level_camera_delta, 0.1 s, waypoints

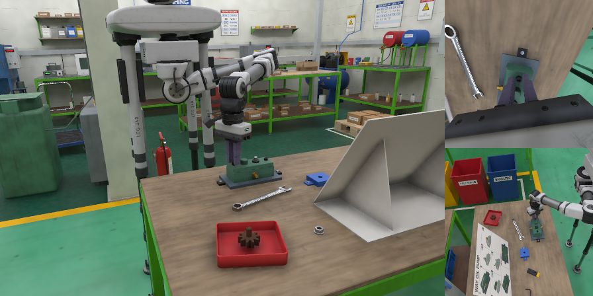R 25 337 903, 0 100 0, -70 0 71, 18. Base. Camera 414, -1 31 95, 100 3 0

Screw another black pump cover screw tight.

R500500500500500500482 B500500500
